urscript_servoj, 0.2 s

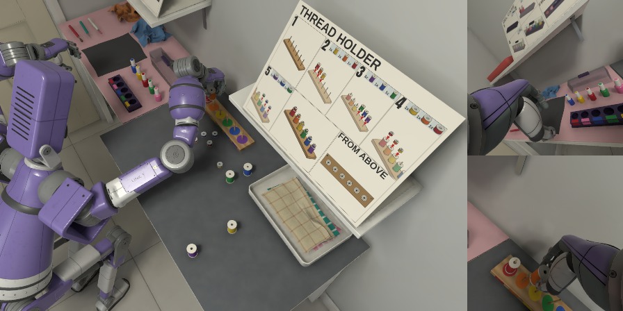R joints 146 34 -74 67 -116 87 -138, 740 -231 125, 3 -1 -100, 98 -22 3, 21, tips 14 24 124, 21 62 125, 3 58 126, -13 54 122. L joints 155 67 -62 128 73 -97 59, 519 245 202, 34 3 -94, -94 -9 -34, 40, tips 15 -19 124, 21 -74 126, 4 -74 125, -13 -74 122. Torso joints 130. Base. Camera -9 -814 1081, 47 31 -83, 55 -84 0
servoj([2.5513, 0.5963, -1.2959, 1.1695, -2.0333, 1.5129, -2.4125]) # right
rq_move(200) # right
set_thumb([0.014, 0.024, 0.124]) # right
set_index([0.021, 0.062, 0.125]) # right
set_middle([0.003, 0.058, 0.126]) # right
set_ring([-0.013, 0.054, 0.122]) # right
servoj([2.6974, 1.1745, -1.0894, 2.2306, 1.2783, -1.6884, 1.0368]) # left
rq_move(149) # left
set_thumb([0.015, -0.019, 0.124]) # left
set_index([0.021, -0.074, 0.126]) # left
set_middle([0.004, -0.074, 0.125]) # left
set_ring([-0.013, -0.074, 0.122]) # left
set_torso([0.130])
set_base([0.000, 0.000, 0.0000])

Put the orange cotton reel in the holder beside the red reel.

servoj([2.5496, 0.5553, -1.3019, 1.1143, -2.0444, 1.4914, -2.4210]) # right
rq_move(239) # right
set_thumb([0.015, 0.033, 0.122]) # right
set_index([0.021, 0.056, 0.124]) # right
set_middle([0.004, 0.055, 0.124]) # right
set_ring([-0.013, 0.055, 0.122]) # right
set_thumb([0.015, -0.020, 0.124]) # left
set_index([0.021, -0.073, 0.125]) # left
set_base([0.000, 0.000, -0.0001])
